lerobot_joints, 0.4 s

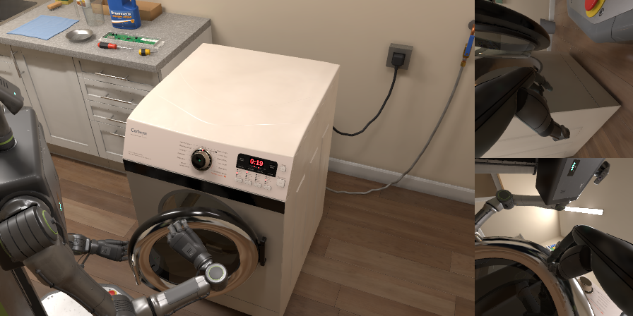R joints 14 4 83 109 -103 -116, 466 -38 733, 5 95 -31, -59 28 76, 0, tips 17 49 147, 26 62 150, 5 60 148, -14 61 144, -33 64 130. L joints -23 4 59 -30 30 -33, 298 322 304, 64 42 -65, -62 77 -12, 67, tips 18 2 148, 17 -114 149, 7 -52 88, -12 -48 79, -25 -47 71. Torso joints 610. Camera 283 -1181 1967, 27 73 -62, 93 -37 -3
{"right_j1.pos": 14.2, "right_j2.pos": 4.2, "right_j3.pos": 82.5, "right_j4.pos": 108.5, "right_j5.pos": -103.4, "right_j6.pos": -116.5, "right_grip.pos": 0, "right_thumb_x.pos": 17.4, "right_thumb_y.pos": 49.2, "right_thumb_z.pos": 147.1, "right_index_x.pos": 25.9, "right_index_y.pos": 61.7, "right_index_z.pos": 149.5, "right_middle_x.pos": 4.9, "right_middle_y.pos": 60.1, "right_middle_z.pos": 148.2, "right_ring_x.pos": -14.5, "right_ring_y.pos": 60.9, "right_ring_z.pos": 144.5, "right_little_x.pos": -32.7, "right_little_y.pos": 63.7, "right_little_z.pos": 130.2, "left_j1.pos": -23.2, "left_j2.pos": 3.8, "left_j3.pos": 59.3, "left_j4.pos": -29.7, "left_j5.pos": 30.1, "left_j6.pos": -33.0, "left_grip.pos": 59, "left_thumb_x.pos": 18.0, "left_thumb_y.pos": 2.3, "left_thumb_z.pos": 148.0, "left_index_x.pos": 17.3, "left_index_y.pos": -113.5, "left_index_z.pos": 149.3, "left_middle_x.pos": 7.3, "left_middle_y.pos": -52.0, "left_middle_z.pos": 88.4, "left_ring_x.pos": -11.6, "left_ring_y.pos": -48.0, "left_ring_z.pos": 78.7, "left_little_x.pos": -25.1, "left_little_y.pos": -46.8, "left_little_z.pos": 71.1, "t1.pos": 610.3}

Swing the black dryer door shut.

{"right_j1.pos": 19.7, "right_j2.pos": -4.0, "right_j3.pos": 71.0, "right_j4.pos": 103.3, "right_j5.pos": -106.2, "right_j6.pos": -126.9, "right_grip.pos": 0, "right_thumb_x.pos": 17.7, "right_thumb_y.pos": 52.4, "right_thumb_z.pos": 146.4, "right_index_x.pos": 24.9, "right_index_y.pos": 58.9, "right_index_z.pos": 148.5, "right_middle_x.pos": 5.1, "right_middle_y.pos": 59.4, "right_middle_z.pos": 148.4, "right_ring_x.pos": -14.6, "right_ring_y.pos": 62.4, "right_ring_z.pos": 144.8, "right_little_x.pos": -32.6, "right_little_y.pos": 63.7, "right_little_z.pos": 130.2, "left_j1.pos": -23.2, "left_j2.pos": 3.8, "left_j3.pos": 59.4, "left_j4.pos": -29.7, "left_j5.pos": 30.1, "left_j6.pos": -33.0, "left_grip.pos": 59, "left_thumb_x.pos": 18.1, "left_thumb_y.pos": 3.0, "left_thumb_z.pos": 148.0, "left_index_x.pos": 17.3, "left_index_y.pos": -113.5, "left_index_z.pos": 149.3, "left_middle_x.pos": 7.2, "left_middle_y.pos": -52.0, "left_middle_z.pos": 88.5, "left_ring_x.pos": -11.7, "left_ring_y.pos": -48.0, "left_ring_z.pos": 78.6, "left_little_x.pos": -24.8, "left_little_y.pos": -46.8, "left_little_z.pos": 71.2, "t1.pos": 610.3}
